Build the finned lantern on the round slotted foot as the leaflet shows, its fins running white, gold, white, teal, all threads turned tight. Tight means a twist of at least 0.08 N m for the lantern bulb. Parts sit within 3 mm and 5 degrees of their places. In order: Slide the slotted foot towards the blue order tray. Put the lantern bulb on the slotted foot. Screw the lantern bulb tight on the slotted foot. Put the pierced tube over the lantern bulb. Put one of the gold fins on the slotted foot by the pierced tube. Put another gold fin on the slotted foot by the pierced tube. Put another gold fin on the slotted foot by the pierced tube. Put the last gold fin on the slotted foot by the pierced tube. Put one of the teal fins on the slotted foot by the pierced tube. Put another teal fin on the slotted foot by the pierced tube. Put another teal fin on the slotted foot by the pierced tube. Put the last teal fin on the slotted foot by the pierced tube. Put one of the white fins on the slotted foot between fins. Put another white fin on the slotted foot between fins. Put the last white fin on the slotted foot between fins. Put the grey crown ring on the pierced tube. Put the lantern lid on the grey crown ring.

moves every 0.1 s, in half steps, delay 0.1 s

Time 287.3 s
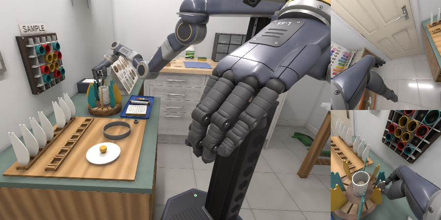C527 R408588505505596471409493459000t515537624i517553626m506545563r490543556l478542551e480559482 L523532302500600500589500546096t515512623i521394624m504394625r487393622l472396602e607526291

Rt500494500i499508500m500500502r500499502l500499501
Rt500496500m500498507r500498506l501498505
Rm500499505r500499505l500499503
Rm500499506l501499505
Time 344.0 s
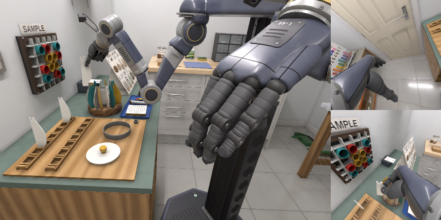C527 R416548464447584489478498597000t515537625i517550625m507545563r490542556l478541551e490575444 L523532302500600500589500546096t515512623i521394624m504394625r487393622l472396602e607526291

R565500591500492503500t502511497r500501500
R565500591500492503500
R566498589499492504500
R567498590499492504500
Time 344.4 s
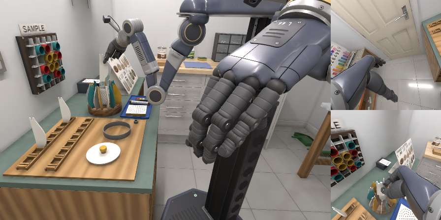C527 R430548483445583486471497596000t515537625i517550625m507545563r490542556l478541551e496578450 L523532302500600500589500546096t515512623i521394624m504394625r487393622l472396602e607526291

R567500590500492503500
R557520577500492503500
R537556555499492504500
R519586532501490506500
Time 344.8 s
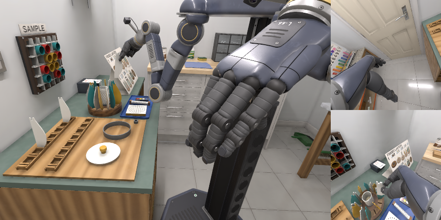C527 R443551501444581482465497594000t515537625i517550625m507545563r490543556l478541551e503581453 L523532302500600500589500546096t515512623i521394624m504394625r487393622l472396602e607526291

R504600511501490506500t503511496i500497498
R494602498499492504500
R484596491500494503500
R477574488500496503500
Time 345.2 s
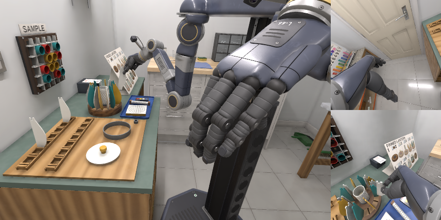C527 R444573503443579478458496591000t515537624i517550625m507545563r490543556l478541551e528584446 L524532302500600500589500546096t515512623i521394624m504394625r487393622l472396602e607526291

R472542484
R476518485
R488506493
R497502498
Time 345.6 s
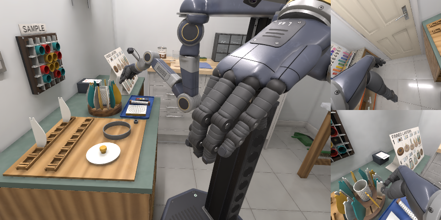C527 R438582500443579477457495590000t515537624i517550625m507545563r490543556l478541551e532584446 L523532302500600500589500546096t515512623i521394624m504394625r487393622l472396602e607526291

R500500500
hold
hold
hold
